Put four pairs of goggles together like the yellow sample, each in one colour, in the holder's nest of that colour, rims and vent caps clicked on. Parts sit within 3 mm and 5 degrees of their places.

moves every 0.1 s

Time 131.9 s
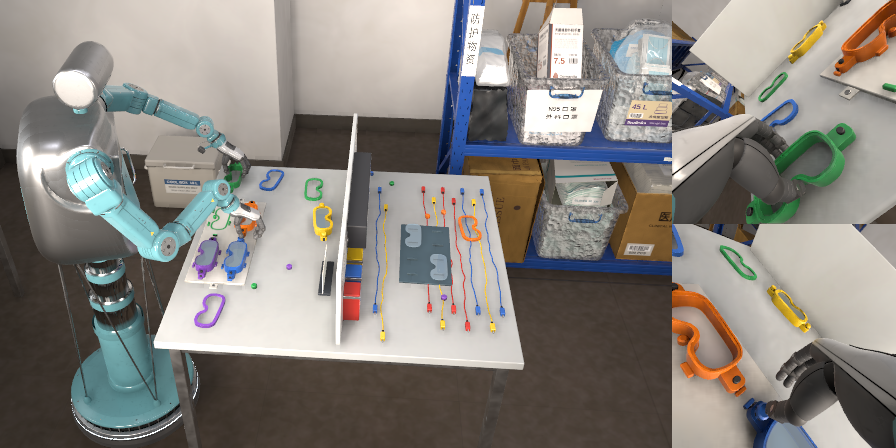C537 R425857717493600499598507519031t513523624i521569626m504569625e369815648 L401863820500600500400500505041t515482624i521426625m504426625e315780813

R498519497t502502500
R498520497t503503501
R498520496t504503501
R501501500500500500500t505503501i500501500m500501500
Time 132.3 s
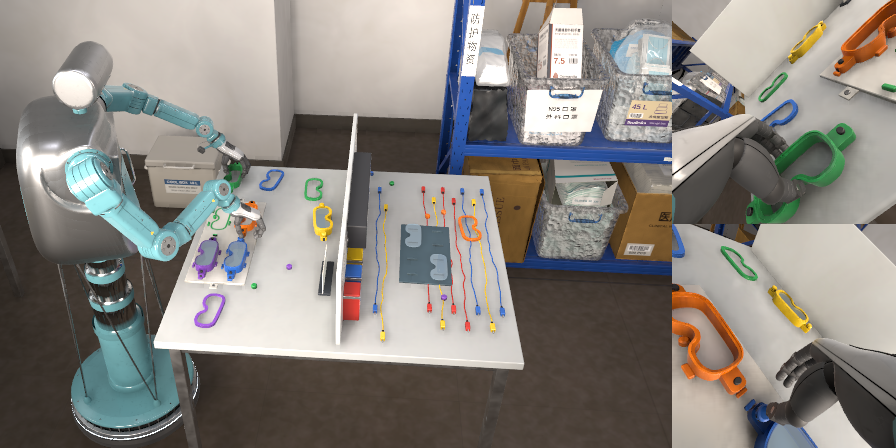C537 R425857718492600500598508519032t512522624i521569626m504569625e370814649 L400863820500600500400500505041t515482624i521426625m504426625e315780813

R501501500
Rt505502500
Rt500500499
hold
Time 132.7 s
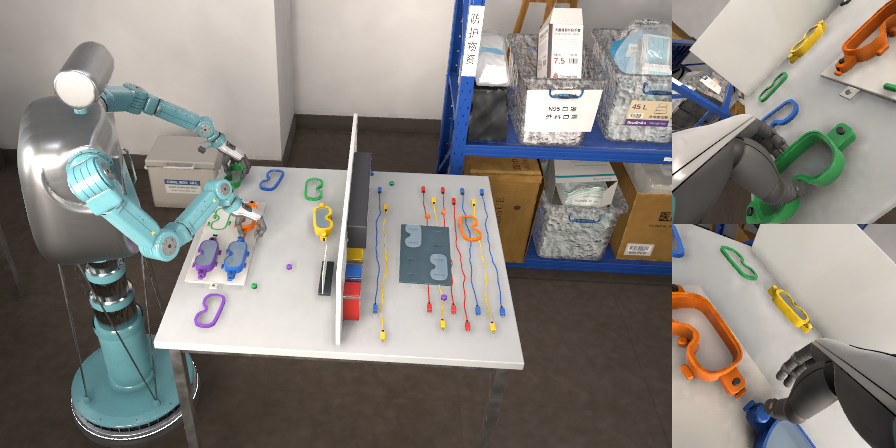C537 R425857718491600500598508519031t516524624i521570626m504570625e370815649 L401863820500600500400500505041t515482624i521426625m504426625e315780813

R500501500t499500500i500499500m500499500
R498498499
R497495497499500498500
R497493497
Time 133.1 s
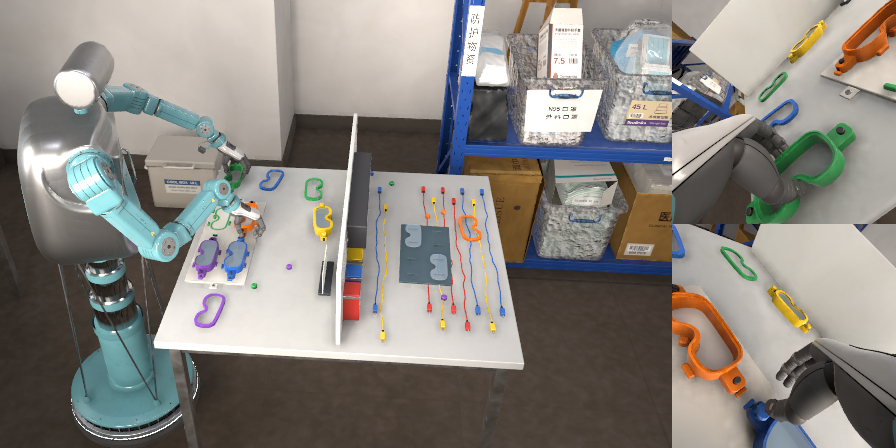C537 R425856717493600499598507519030t516524624i521569626m504569625e369815648 L401863820500600500400500505041t515482624i521426625m504426625e315780813

R498493498
R499496499
R500498499500501499500
hold
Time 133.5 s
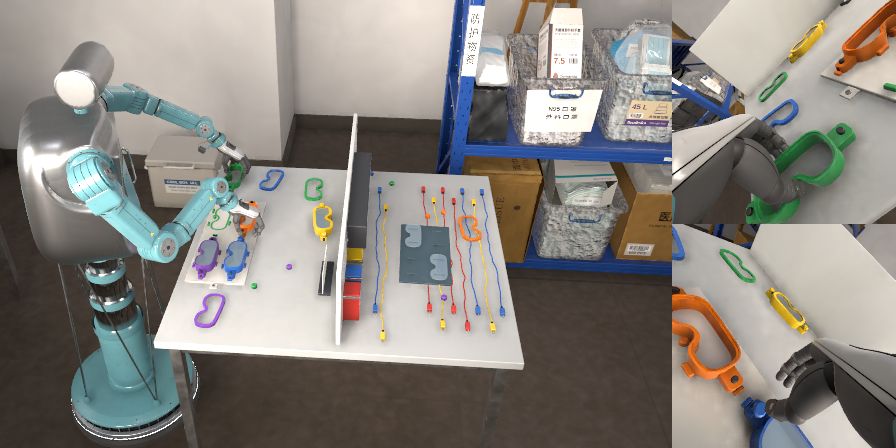C537 R424854717494600499598506519030t516524624i521569626m504569625e369815648 L401863820500600500400500505041t515482624i521426625m504426625e315780813

R500500500500500500500
hold
hold
R510501493500499500500 L500489496t500490499i500506500
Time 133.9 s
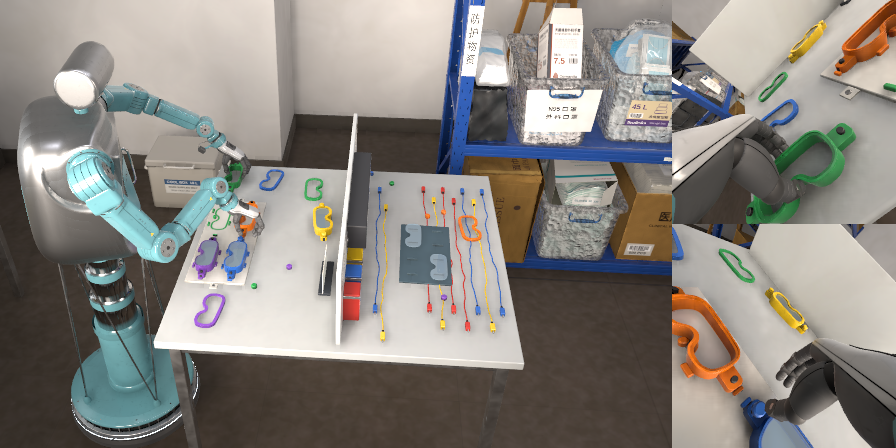C537 R424854717494600499598506519030t516524624i521569626m504569625e369815648 L401863820500600500400500505041t515482624i521426625m504426625e315780813

R521501484500498499500 L499478490t500489498i500506499
R533502474500496498500e521494476 L499475473i500507499
R541503467501495498500e528489468 L498480454
R548502462501495498500e527487468 L498488442m500504500
